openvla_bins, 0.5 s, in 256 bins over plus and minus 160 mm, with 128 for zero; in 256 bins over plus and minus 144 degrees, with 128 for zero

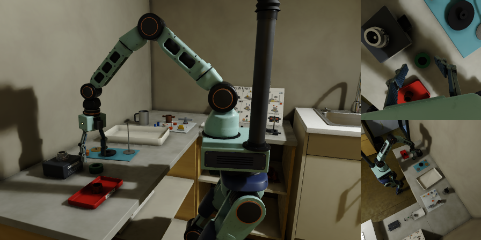R -376 151 1090, -6 96 27, 59 -19 79, 86. Camera 494, 1 -97 -24

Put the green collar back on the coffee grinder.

132 136 131 127 129 126 158
